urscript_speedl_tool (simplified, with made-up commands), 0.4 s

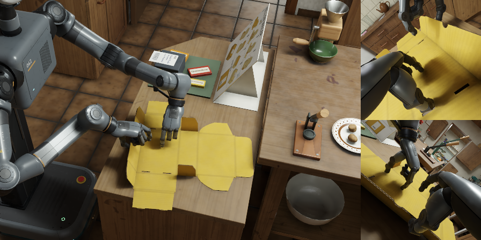R -101 1298 1140, 28 96 0, 96 -28 8, 45, tips 18 4 121, 27 87 121, 6 44 75, -13 40 67. L 3 1360 1232, -6 100 1, 13 0 99, 46, tips 18 -4 123, 27 -88 125, 6 -44 74, -13 -40 66. Base. Camera 2179, 3 72 70, 100 -4 0

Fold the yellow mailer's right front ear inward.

right: speedl(in_tool([-0.154, -0.144, -0.064, 0.35, 0.09, -0.54]), a=5)
right: rq_move(138)
right: set_thumb([-0.002, 0.001, -0.001])
right: set_index([0.000, 0.000, 0.000])
right: set_middle([0.000, 0.000, 0.000])
right: set_ring([0.000, 0.000, 0.000])
left: speedl(in_tool([0.123, -0.024, -0.032, 0.02, -0.22, 0.01]), a=5)
left: rq_move(132)
left: set_thumb([-0.002, 0.016, 0.002])
left: set_index([0.002, -0.015, -0.002])
left: set_middle([0.000, 0.000, 0.008])
left: set_ring([0.000, 0.000, 0.006])
set_base([0.000, 0.000, 0.003])
